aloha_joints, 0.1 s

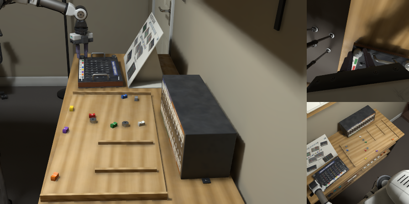R joints -102 103 108 93 77 72 -115, 528 460 851, -1 0 -100, 79 61 -1, 31. Torso joints 627. Base. Camera 874 -1287 1462, 2 89 -45, 100 0 5
[-1.774, 1.806, 1.889, 1.630, 1.344, 1.256, -2.013, 0.29, 0.627, 0.000, 0.000, 0.000]

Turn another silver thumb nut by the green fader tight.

[-1.768, 1.824, 1.909, 1.628, 1.319, 1.237, -2.507, 0.00, 0.627, 0.000, 0.000, 0.000]
